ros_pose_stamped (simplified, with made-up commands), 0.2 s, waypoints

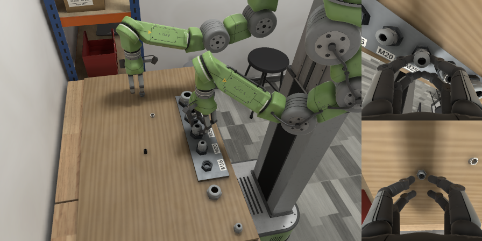R 539 -198 62, 0 0 -100, 0 100 0, 25, tips 18 -21 147, 18 20 147, -18 20 147, -18 -20 147. L 333 50 61, 1 0 -100, 54 -84 1, 27, tips 19 21 147, 18 -22 146, -18 -6 142, -18 6 142. Base. Camera 547 740 832, -14 -68 -72, -98 19 1
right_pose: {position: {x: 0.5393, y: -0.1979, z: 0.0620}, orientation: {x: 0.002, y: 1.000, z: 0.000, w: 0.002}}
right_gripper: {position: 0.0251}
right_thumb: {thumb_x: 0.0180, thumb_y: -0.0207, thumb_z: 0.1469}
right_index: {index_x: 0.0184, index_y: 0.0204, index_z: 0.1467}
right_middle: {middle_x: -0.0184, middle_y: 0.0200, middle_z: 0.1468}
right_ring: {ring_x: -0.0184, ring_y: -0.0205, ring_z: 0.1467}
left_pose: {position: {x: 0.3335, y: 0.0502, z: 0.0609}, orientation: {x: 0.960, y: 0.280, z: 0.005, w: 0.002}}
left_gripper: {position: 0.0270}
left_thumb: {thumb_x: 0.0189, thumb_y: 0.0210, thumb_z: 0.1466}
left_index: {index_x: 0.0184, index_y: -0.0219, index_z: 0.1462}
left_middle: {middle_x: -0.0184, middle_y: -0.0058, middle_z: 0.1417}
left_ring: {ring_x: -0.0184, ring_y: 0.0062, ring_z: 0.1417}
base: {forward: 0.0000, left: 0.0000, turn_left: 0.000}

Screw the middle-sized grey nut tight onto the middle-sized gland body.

right_pose: {position: {x: 0.5403, y: -0.1975, z: 0.0617}, orientation: {x: 0.002, y: 1.000, z: 0.000, w: 0.001}}
right_gripper: {position: 0.0248}
right_thumb: {thumb_x: 0.0180, thumb_y: -0.0209, thumb_z: 0.1469}
right_index: {index_x: 0.0184, index_y: 0.0211, index_z: 0.1464}
right_middle: {middle_x: -0.0184, middle_y: 0.0198, middle_z: 0.1467}
right_ring: {ring_x: -0.0184, ring_y: -0.0198, ring_z: 0.1465}
left_pose: {position: {x: 0.3322, y: 0.0545, z: 0.0569}, orientation: {x: 0.989, y: 0.150, z: 0.000, w: -0.001}}
left_gripper: {position: 0.0131}
left_thumb: {thumb_x: 0.0187, thumb_y: 0.0033, thumb_z: 0.1398}
left_index: {index_x: 0.0184, index_y: 0.0028, index_z: 0.1366}
left_middle: {middle_x: -0.0184, middle_y: 0.0006, middle_z: 0.1380}
left_ring: {ring_x: -0.0184, ring_y: -0.0002, ring_z: 0.1380}
base: {forward: -0.0005, left: -0.0002, turn_left: 0.000}
